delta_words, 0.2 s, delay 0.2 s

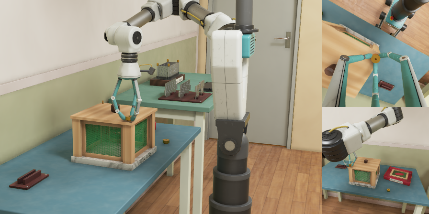R -109 446 1769, 0 100 0, -37 0 -93, 23, tips 0 -17 198, 16 9 199, -15 9 199. Base. Camera 1407, 0 22 97, 100 -2 0

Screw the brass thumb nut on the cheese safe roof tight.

R up 1 near 1 ccw 2 open 1t500499500i501501500m499501500 B500500500
